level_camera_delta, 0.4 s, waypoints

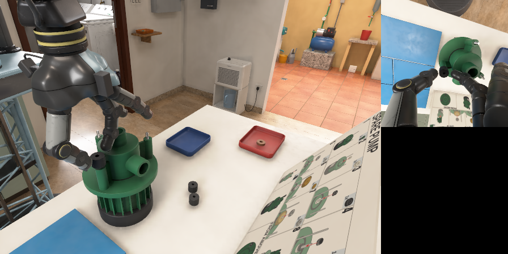R -162 253 343, 3 100 7, 42 -8 90, 30, tips 0 -28 176, 30 117 164, 0 25 178, -30 124 157. Base. Camera 467, 2 51 86, 100 -3 0

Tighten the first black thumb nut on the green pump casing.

R501504501500410500500t500500500i500505495m500500500r500499501 B500500500
